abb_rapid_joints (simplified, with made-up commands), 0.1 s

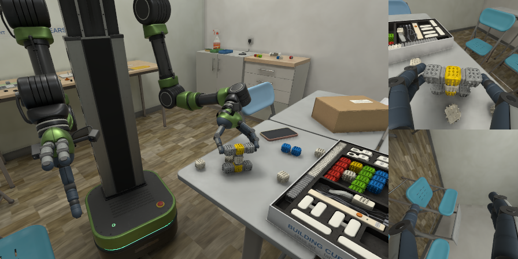R joints 1 13 115 1 -93 -1, 695 -223 960, 97 0 -26, 26 0 97, 126, tips 0 -75 146, 12 74 147, -12 74 147. L joints 24 7 100 68 -96 36, 620 256 843, 81 -31 -50, -36 -93 0, 98, tips 0 57 146, 12 -58 147, -12 -58 147. Torso joints 519. Base. Camera 1074 -188 1226, -76 46 -45, 53 85 -2
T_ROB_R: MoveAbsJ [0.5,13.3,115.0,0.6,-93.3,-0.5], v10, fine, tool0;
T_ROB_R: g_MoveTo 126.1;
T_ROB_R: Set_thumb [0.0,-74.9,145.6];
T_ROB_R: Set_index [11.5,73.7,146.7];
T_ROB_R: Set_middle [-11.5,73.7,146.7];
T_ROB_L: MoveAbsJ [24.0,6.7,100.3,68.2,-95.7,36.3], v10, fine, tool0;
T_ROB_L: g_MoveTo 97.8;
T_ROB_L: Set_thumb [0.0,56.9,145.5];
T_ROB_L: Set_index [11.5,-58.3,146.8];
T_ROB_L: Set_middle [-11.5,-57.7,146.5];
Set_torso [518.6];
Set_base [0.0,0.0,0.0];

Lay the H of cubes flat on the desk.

T_ROB_R: MoveAbsJ [0.5,13.4,115.0,0.5,-93.3,-0.5], v10, fine, tool0;
T_ROB_R: Set_thumb [0.0,-74.8,145.6];
T_ROB_R: Set_index [11.5,73.6,146.8];
T_ROB_R: Set_middle [-11.5,73.6,146.8];
T_ROB_L: MoveAbsJ [24.0,6.9,101.3,68.4,-96.2,37.5], v40, fine, tool0;
T_ROB_L: g_MoveTo 82.0;
T_ROB_L: Set_thumb [0.0,24.9,143.5];
T_ROB_L: Set_index [11.5,-32.3,146.9];
T_ROB_L: Set_middle [-11.5,-30.7,146.5];
Set_base [0.0,0.1,0.0];
